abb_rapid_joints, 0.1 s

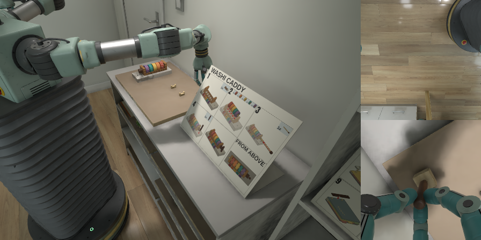R joints 98 51 -115 60 -110 89 71, 583 -512 100, 5 -13 -99, -1 99 -13, 8, tips 0 -14 146, 10 6 146, -10 5 146. L joints 101 -5 62 120 12 139 95, 288 445 317, 0 0 -100, 0 -100 0, 142, tips 0 82 147, 71 -41 147, -71 -41 147. Torso joints 346. Base. Camera -310 -883 650, 67 38 -63, 49 -87 0
T_ROB_R: MoveAbsJ [98.1,50.7,-114.6,59.7,-110.1,88.9,71.3], vmax, fine, tool0;
T_ROB_R: g_MoveTo 8.4;
T_ROB_R: Set_thumb [0.0,-13.7,145.6];
T_ROB_R: Set_index [10.4,6.0,146.0];
T_ROB_R: Set_middle [-9.6,5.2,146.1];
T_ROB_L: MoveAbsJ [101.4,-5.0,62.2,120.0,11.9,138.5,95.2], vmax, fine, tool0;
T_ROB_L: g_MoveTo 142.1;
T_ROB_L: Set_thumb [0.0,82.0,146.6];
T_ROB_L: Set_index [71.1,-41.0,146.5];
T_ROB_L: Set_middle [-71.1,-41.0,146.5];
Set_torso [345.5];
Set_base [0.0,0.0,0.0];

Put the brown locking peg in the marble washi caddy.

T_ROB_R: MoveAbsJ [104.1,50.8,-116.1,60.4,-111.1,94.7,68.3], vmax, fine, tool0;
T_ROB_R: g_MoveTo 0.0;
T_ROB_R: Set_thumb [0.0,-1.8,139.2];
T_ROB_R: Set_index [-3.5,-2.0,137.0];
T_ROB_R: Set_middle [6.2,-3.3,135.7];
Set_base [0.0,-0.1,0.0];
